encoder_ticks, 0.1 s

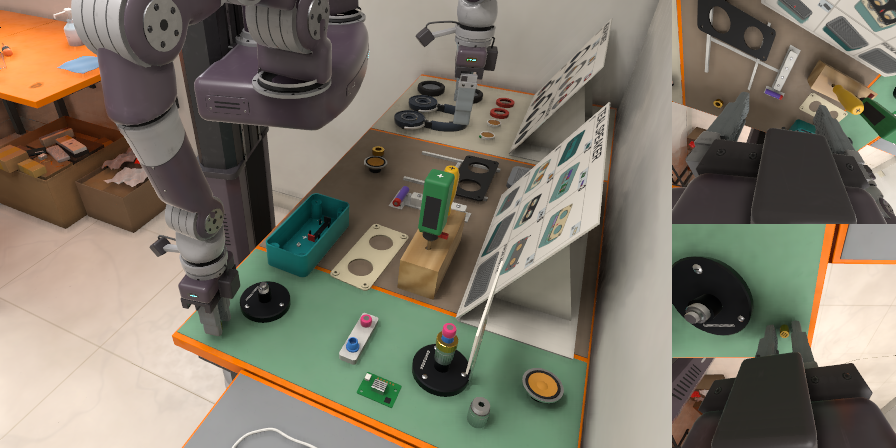R joints 107 55 34 105 0 -14 -104, -19 -442 820, 0 -1 -100, -6 -100 1, 23. L joints -35 23 19 109 0 29 35, 350 -17 1052, 0 0 -100, 0 -100 0, 94. Torso joints 831. Base. Camera 287 -953 1462, -15 77 -61, 98 20 0
3270,2670,2430,3242,2046,1892,870,23,1648,2306,2268,3289,2048,2378,2448,94,831,0,0,2048

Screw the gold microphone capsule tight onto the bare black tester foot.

3273,2681,2431,3233,2045,1888,868,23,1648,2306,2268,3289,2048,2378,2448,94,831,0,0,2048
